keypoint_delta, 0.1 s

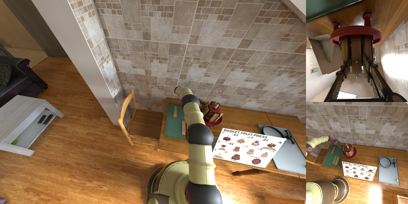R 485 841 604, 84 27 -47, 48 1 87, 42. Base. Camera 1749, 0 79 61, 100 0 0

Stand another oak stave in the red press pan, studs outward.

R484492506501506504497514506 B500500500
